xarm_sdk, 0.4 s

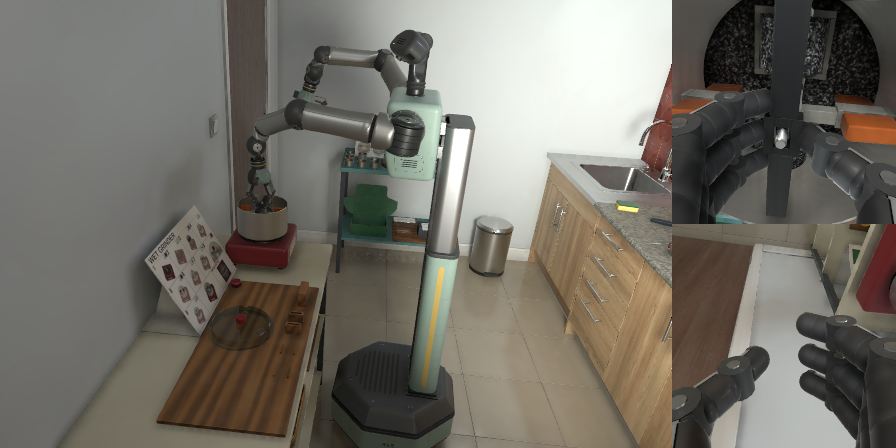R 554 -394 466, 27 9 -96, -28 96 1, 19, tips 0 -19 145, 23 17 147, 0 18 147, -23 17 146. L 606 3 234, -8 0 -100, 100 6 -8, 19, tips 0 18 145, 23 -15 146, 0 -19 147, -23 -15 146. Base. Camera 55 1762 1016, 13 -90 -43, -99 -16 5
right.set_servo_cartesian([553.9, -394.4, 466.2, 179.4, 16.2, -164.0])
right.set_gripper_position(129)
right.move_thumb(0.0, -19.3, 145.0)
right.move_index(23.0, 17.3, 146.5)
right.move_middle(0.0, 17.6, 146.5)
right.move_ring(-23.0, 17.4, 146.3)
left.set_servo_cartesian([606.0, 3.1, 233.9, -175.6, -0.5, 93.5])
left.set_gripper_position(126)
left.move_thumb(0.0, 17.8, 144.5)
left.move_index(23.0, -15.3, 146.2)
left.move_middle(0.0, -18.6, 147.1)
left.move_ring(-23.0, -15.1, 146.5)
base.move(0.0, 0.0, 0.0)

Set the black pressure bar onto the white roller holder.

right.set_servo_cartesian([553.9, -394.7, 466.1, 179.4, 16.2, -164.0])
right.set_gripper_position(131)
right.move_thumb(0.0, -19.4, 145.0)
right.move_index(23.0, 17.2, 146.6)
right.move_middle(0.0, 17.9, 146.6)
right.move_ring(-23.0, 17.4, 146.2)
left.set_servo_cartesian([605.5, 2.9, 227.7, -175.6, -0.1, 97.1])
left.set_gripper_position(25)
left.move_thumb(0.0, -11.2, 129.5)
left.move_index(23.0, 1.6, 139.2)
left.move_middle(0.0, 0.5, 139.2)
left.move_ring(-23.0, 0.8, 139.9)
base.move(0.0, 0.2, 0.0)
